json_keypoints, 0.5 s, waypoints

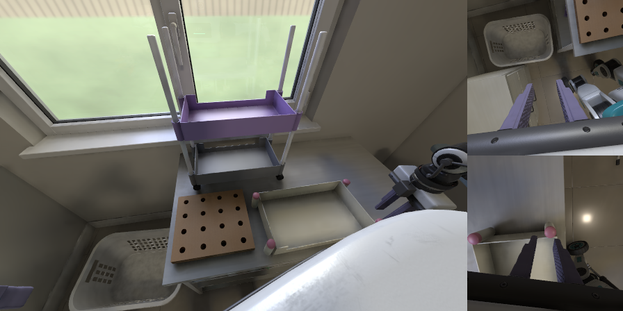R 149 -589 877, -1 -5 -100, -87 49 -1, 32. L 311 279 1052, 8 -3 -100, -34 -94 0, 44. Base. Head -25 44. Camera 144 -35 1371, 65 -31 -69, -42 -91 0
{"right": {"points": [150.1, -582.7, 997.2, 171.2, -601.1, 877.7, 125.9, -576.0, 877.1]}, "left": {"points": [301.2, 282.6, 1171.4, 300.3, 249.0, 1051.9, 322.2, 309.2, 1051.9]}, "base": [0.0, 0.0, 0.000], "head": [-0.438, 0.767]}

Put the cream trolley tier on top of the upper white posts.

{"right": {"points": [344.5, -438.5, 980.1, 350.9, -500.4, 874.7, 304.9, -485.4, 874.2]}, "left": {"points": [301.7, 282.7, 1171.6, 300.8, 249.1, 1052.1, 322.7, 309.3, 1052.1]}}
